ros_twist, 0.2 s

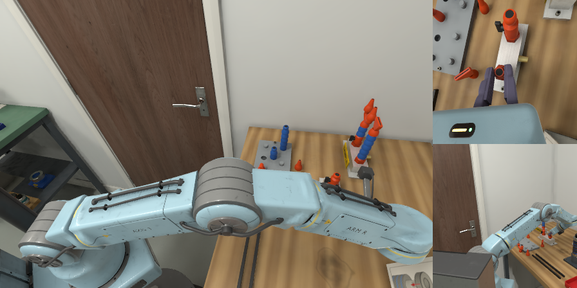R 668 -302 78, 38 63 -67, 86 -51 0, 18. Camera 263 -406 633, 35 64 -69, 81 -57 -12

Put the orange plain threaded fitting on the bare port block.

twist: {linear: {x: 0.006, y: -0.002, z: -0.016}, angular: {x: 0.00, y: 0.00, z: 0.00}}
gripper: {position: 0.000}
